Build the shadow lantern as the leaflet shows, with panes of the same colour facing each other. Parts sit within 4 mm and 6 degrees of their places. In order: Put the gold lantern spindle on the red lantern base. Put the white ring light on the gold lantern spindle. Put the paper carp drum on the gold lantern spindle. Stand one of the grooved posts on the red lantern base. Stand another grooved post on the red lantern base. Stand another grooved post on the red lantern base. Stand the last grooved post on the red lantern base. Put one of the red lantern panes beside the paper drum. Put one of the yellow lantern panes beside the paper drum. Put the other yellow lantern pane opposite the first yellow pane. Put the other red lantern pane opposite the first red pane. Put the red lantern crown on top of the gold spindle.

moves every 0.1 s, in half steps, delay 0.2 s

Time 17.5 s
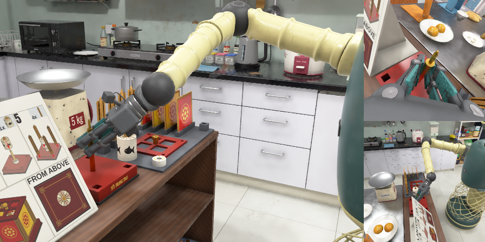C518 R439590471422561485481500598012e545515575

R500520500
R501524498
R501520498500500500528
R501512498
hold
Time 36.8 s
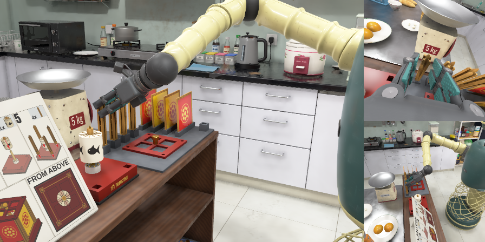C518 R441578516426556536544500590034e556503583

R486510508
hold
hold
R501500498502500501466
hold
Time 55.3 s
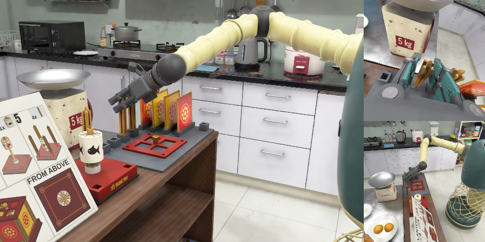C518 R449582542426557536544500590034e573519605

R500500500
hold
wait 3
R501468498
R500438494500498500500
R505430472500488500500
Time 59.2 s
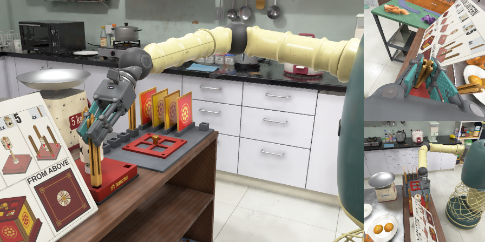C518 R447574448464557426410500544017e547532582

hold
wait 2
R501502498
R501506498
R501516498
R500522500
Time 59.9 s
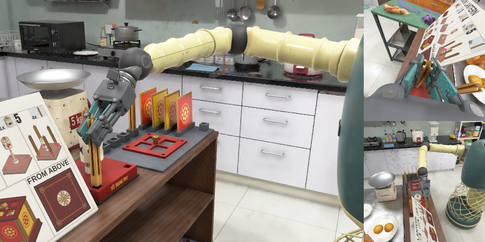C518 R447574448464557426410500544017e547532582

R500516500
hold
hold
R500510500
R500520500
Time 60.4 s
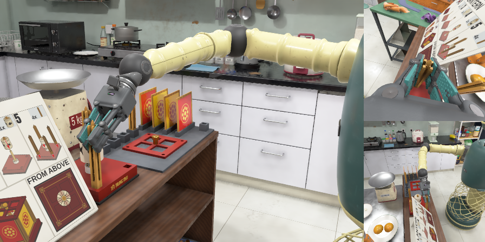C518 R447578448464557426410500544017e546534582

R500524500
R501520498500500500515
R501512498
hold
hold
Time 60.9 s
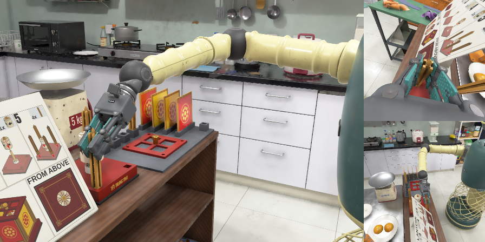C518 R447583448464557426410500544022e546537582

hold
hold
R514480525
R527462551500504500500
R542460570500514500500
R551472569500524500500
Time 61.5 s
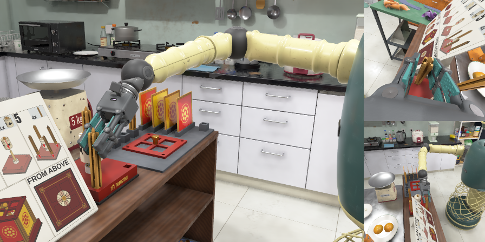C518 R449580452463557426411500545032e548536584

R544484558500528500500e559384529
R536492544500526500500e548386510
R533498541501524498500e541428511
R531498546501526498500e540488530
R526498555501530498503e540532546
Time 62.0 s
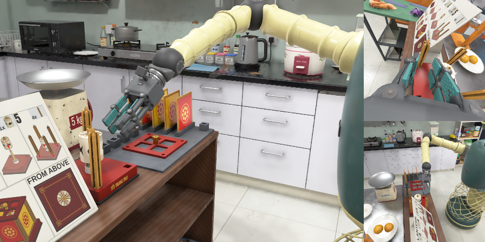C518 R461575468447556436423500563032e563512594

R522496560501534498500e540546547
R520494566500536500500
R516494570500538500500
R513496576500538500500
R509496576500538500500
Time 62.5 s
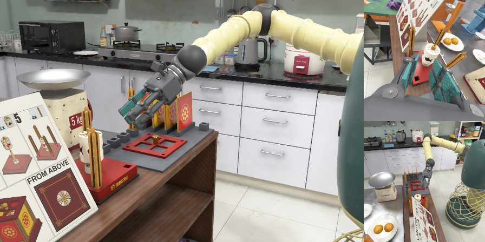C518 R467574484431557455445500584035e575517606

R506494578502538501500
R505494577503538499500
R504496579501538498500
R501496580500538500500e519512512
R501496580500538500500
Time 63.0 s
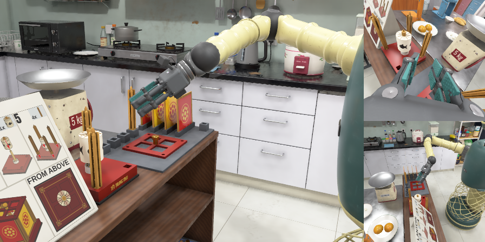C518 R469572506420557482478500598035e584522613

R504496579501540498500
R504496579503540499503
R504496579503538499500
R503496581501538498500
R502496578501538498500
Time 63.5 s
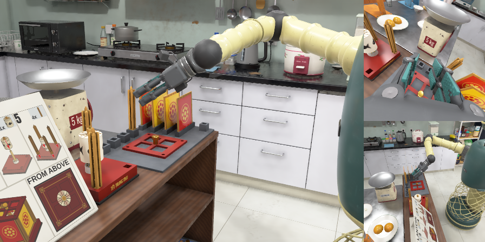C518 R470571528418556511514500599038e590523616

R499498575501536498500e500502500
R492504559503528499500
R485514539503516499500
R484514519
R492506505501502498500
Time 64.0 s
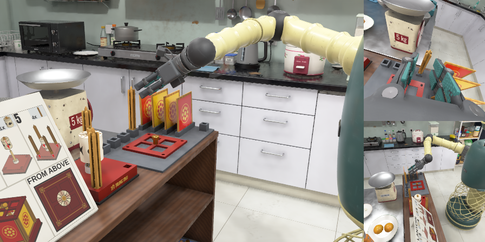C518 R469571547425556535543500590038e591523617

hold
hold
hold
hold
R480514507500500500496
R461530517
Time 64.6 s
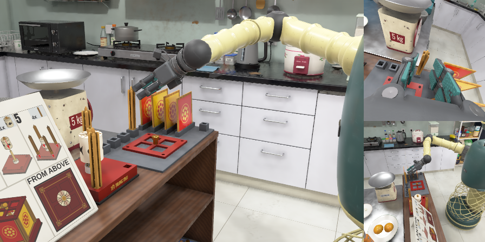C518 R468572549426557536544500590038e590524617

R455538521
R459534523
R465526519
R473520513
R487512506
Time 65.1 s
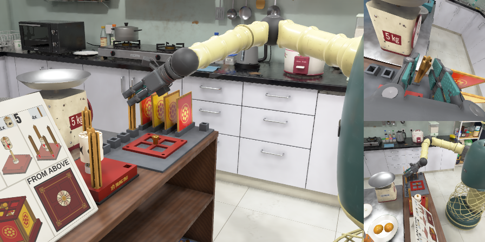C518 R458580554427557537544500590034e586527615

R497502501
hold
R499498497500500500466
R498500499
hold
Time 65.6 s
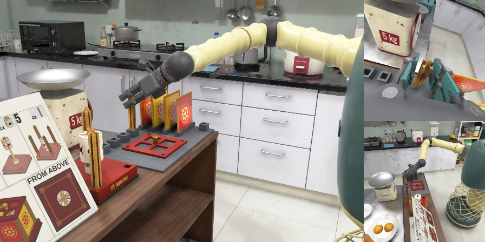C518 R455582555426557536544500590034e585529615

hold
hold
hold
R501468498
R502440494500498500500
R503434475500488500500e514472503
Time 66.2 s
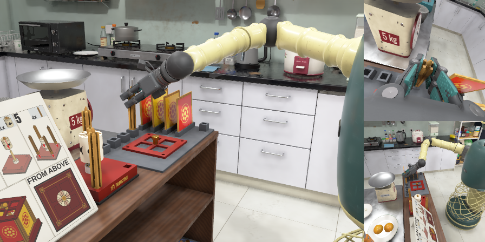C518 R455582555426557536544500590017e585529615

R502446456500476500500e515484506
R502472445500466500500e515492506
R502492439500462500500
R504500435499462502500
R504500435499462502500
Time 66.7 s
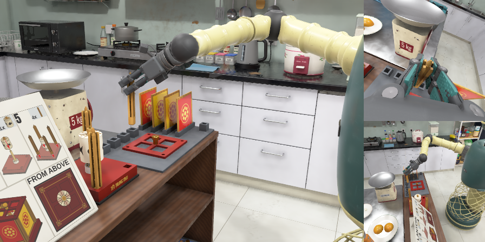C518 R456569545421557522526499597017e588523615

R504500435500460500500
R504500433498460499500
R504500433498462499500
R504502433500462500500
R504502433500460500500e493494495
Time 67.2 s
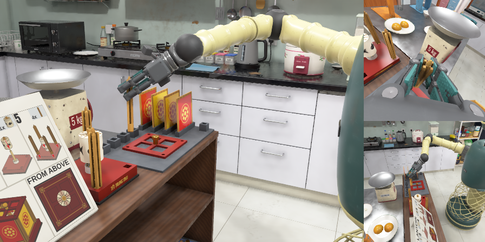C518 R457568527418557492490500600017e589522616

R506502436500460500500e493492495
R506502436498462499500e488486491
R506502434498462499500
R504500433500460500500
R506500436500460500500
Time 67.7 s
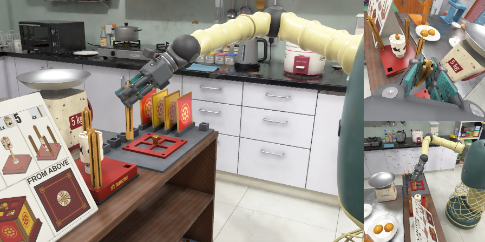C518 R459569509426557464456500590017e587519614

R506500434500462500500e471494480
R504502435501462498500e463526484
R506504436501462498500
R506502436498462499500
R507504438497462501500
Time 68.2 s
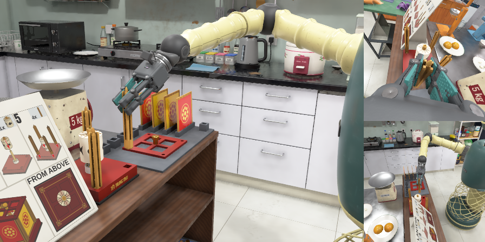C518 R460569491444558440427500568017e579517609

R505508444497466501500
R502520462500478500500
R502528479500488500500
R501520492
hold
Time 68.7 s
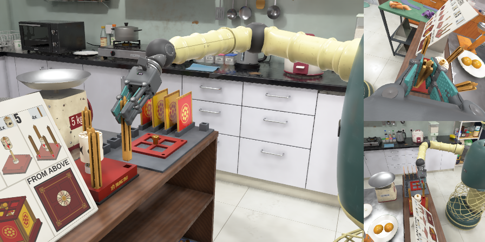C518 R461572478463557427411500545017e569534605

hold
hold
hold
R500502500
R500506500
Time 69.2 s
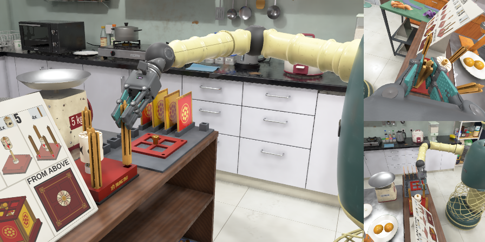C518 R462574477464557426410500544017e568536604

R500516500
R500524500
R500516500
hold
R501500498
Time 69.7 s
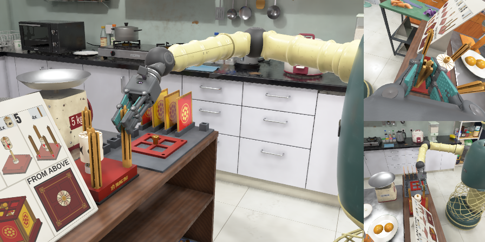C518 R462578477464557426410500544017e568538604

hold
hold
hold
R500510500
R500520500
R501524498
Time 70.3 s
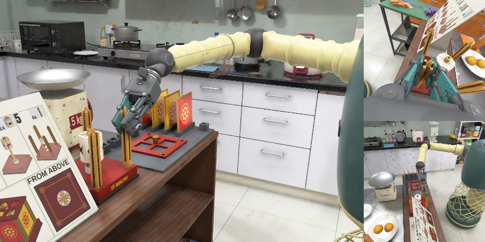C518 R462578477464557426410500544017e568538604

R501520498500500500515
R501510498
R500502500
R500500500
hold
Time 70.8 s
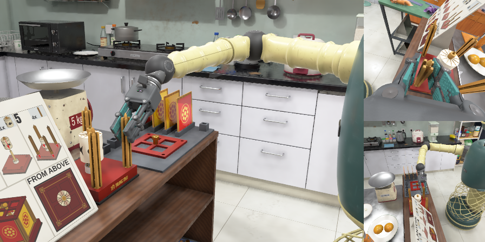C518 R462583477464557426410500544032e568541604

hold
R513482522
R524462548
R533450569
R537448576
R540450580
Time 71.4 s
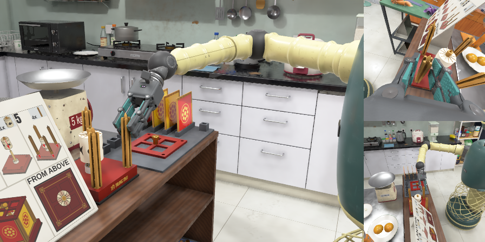C518 R464579482463557426410500545032e573540608

R541454582
R542460585501498498500
R541466589
R540470591501500498500
R542476591501500496500
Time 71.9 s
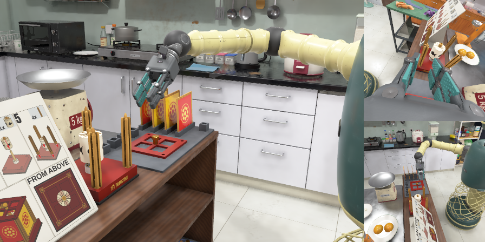C518 R475566505464557427410500545032e592538619

R541482593
R540490595501498496500
R540498595
R540504597501500496500
R540508597504500495500
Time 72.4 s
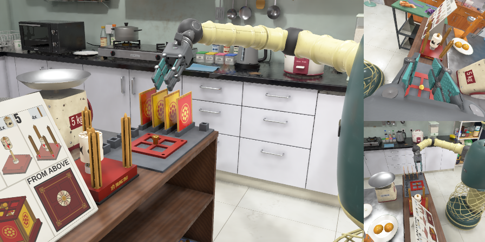C518 R486560530465559427410501545032e613539627

R540512597
R539512594501500496500
R539514594502500494500
R536514589
R532516579503498497500
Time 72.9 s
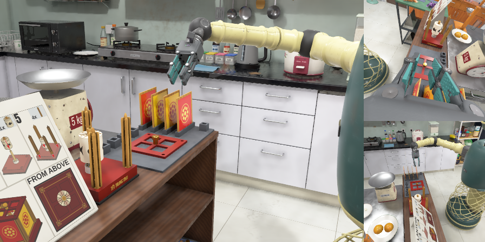C518 R497562557466561428411503545032e632541632

R519524546
R504528512501500496500
R499520497
R499506497
hold
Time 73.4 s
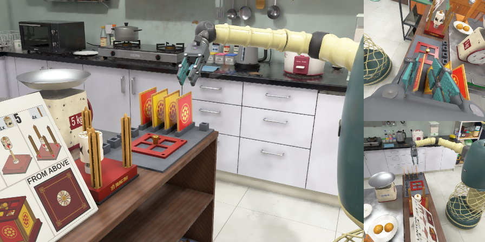C518 R503568573468563429411505544032e640543632

hold
hold
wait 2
R500500496
hold
hold
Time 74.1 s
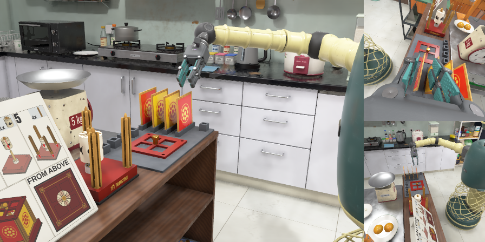C518 R503568573468563429411505545032e640543632

hold
R495520490500500500492
R491544479500500500490
R490554475
R492552477
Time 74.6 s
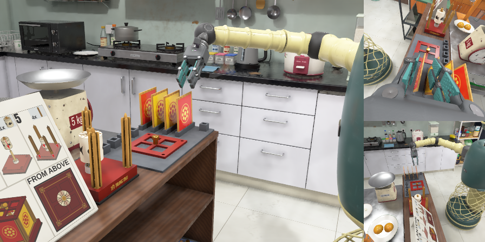C518 R503570572468563429411505545031e640543632

R493544480
R494530483
R497516490e498514499
hold
hold
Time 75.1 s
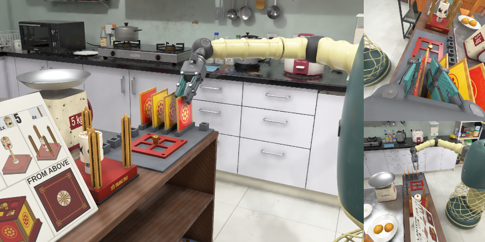C518 R501583567469563429411505544022e637547632

R501498498500500500478
hold
hold
hold
hold
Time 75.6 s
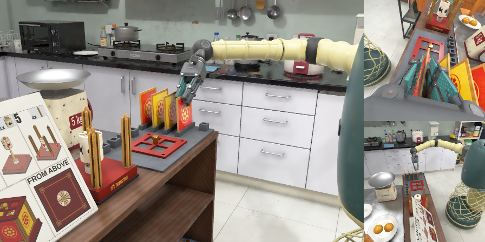C518 R501583566468563429411505544010e637548632

hold
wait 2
R498470499
R496440499
R492420488
R486414475
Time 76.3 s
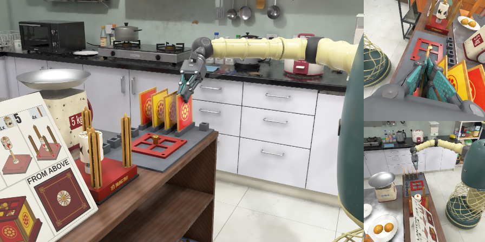C518 R501579566468563429411505545003e637548632

R477420455
R469432436501500503500
R463448419
R460456409
R459462407
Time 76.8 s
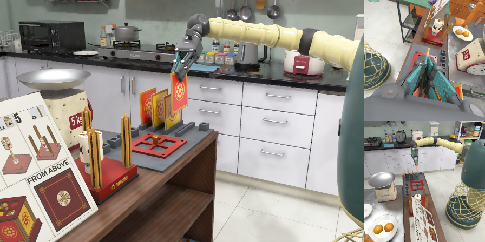C518 R495559555468563430411504545003e629539631

R459462407499500502500
R459462407
R461462408501500503500
R459462407e426472469
R459462407e427474467
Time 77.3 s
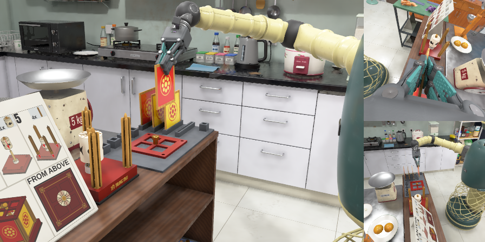C518 R484548530468563429410504544003e610532626

R459462407
R459462407
R460466405501500503500
R459468407
R458474404
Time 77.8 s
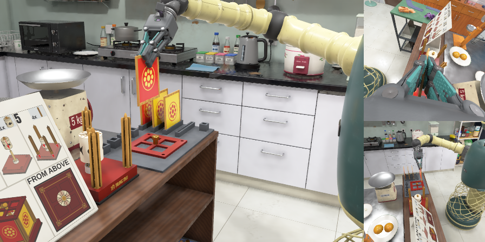C518 R472538504468563430410503544003e589523616

R458478404499502504500
R458488404
R456494404501500503500
R457502406
R463510417
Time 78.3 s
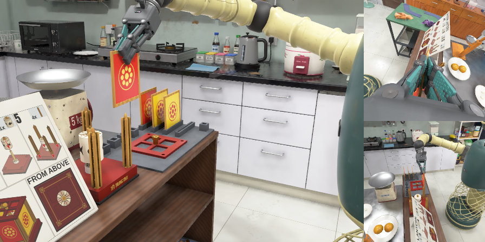C518 R461533478467563430410501544003e570514601

R479522449499502502500
R490530481
R499522497
hold
hold
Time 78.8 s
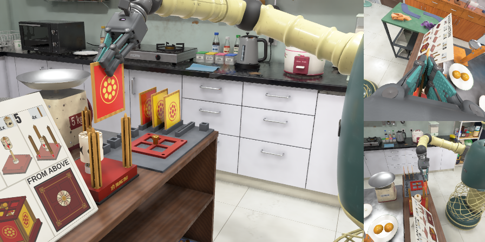C518 R454537462466563430410500544003e558512589

hold
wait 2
R499500502
hold
hold
R500500500
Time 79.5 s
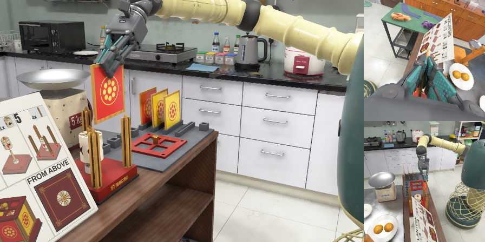C518 R454538463466563430410500544003e558512589

hold
hold
R500504500
R499508497
R499514497
R500522500
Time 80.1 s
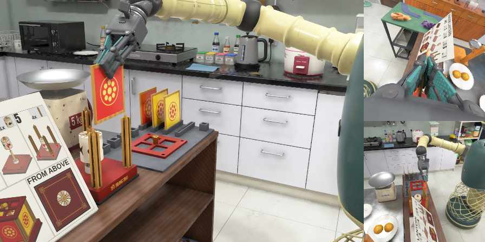C518 R454538463466563430410500544003e558513589

R500526500
R500524500
R501514498
hold
hold
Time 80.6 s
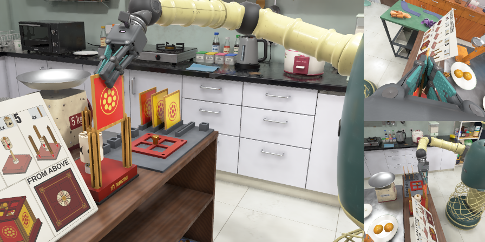C518 R454544463466563430410500544003e557515590

hold
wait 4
R501526498
R501552498
R500564500
R500566500
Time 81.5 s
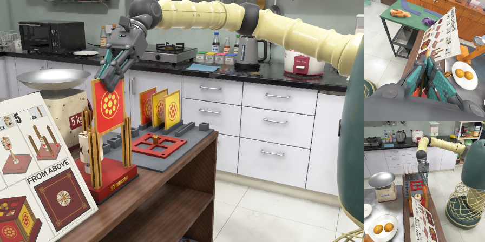C518 R454548462466563430410500544003e557516590

R500570500
R500568500
R500570500
R501566498
R501552498
